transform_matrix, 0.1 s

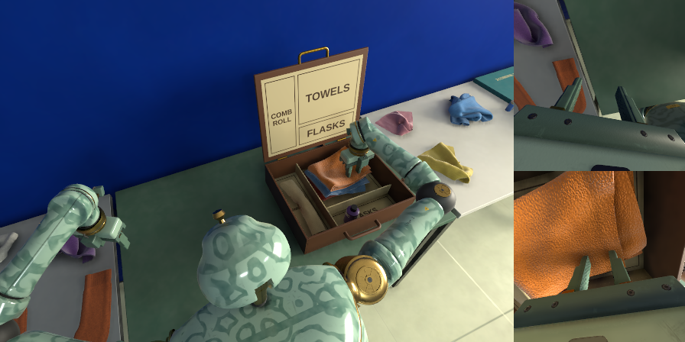R 511 -524 79, 1 -7 -100, -1 -100 7, 33. L 477 296 214, 10 0 -100, -49 -87 -5, 59. Base. Camera -30 48 924, 62 -22 -75, -38 -92 -5
right matrix: 1.000 -0.011 0.005 0.511 -0.010 -0.998 -0.070 -0.524 0.006 0.070 -0.998 0.079; gripper: 0.033
left matrix: 0.867 -0.489 0.098 0.477 -0.492 -0.871 0.001 0.296 0.085 -0.049 -0.995 0.214; gripper: 0.059
base: 0.000 0.000 0.000

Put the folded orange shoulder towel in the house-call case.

right matrix: 1.000 -0.011 0.006 0.513 -0.011 -0.997 -0.070 -0.527 0.007 0.070 -0.998 0.078
